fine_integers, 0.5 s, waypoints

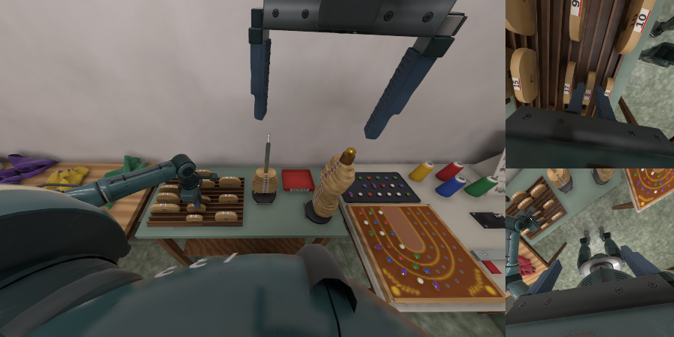R 288 15 1340, 0 0 -100, 0 -100 0, 110. L 393 354 845, 0 0 -100, -95 -31 0, 21. Base. Head 18 46. Camera 106 25 1432, 66 22 -72, 32 -95 0
28796,1539,134015,-31413,-2,-1,11000,39320,35366,84502,-25433,18386,-13,2144,0,0,0,3215,8048

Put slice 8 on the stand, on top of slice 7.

28814,1558,134032,-31413,-1,0,11000,39208,35304,81955,-25434,18380,-13,2144,-3,-3,0,3221,8045
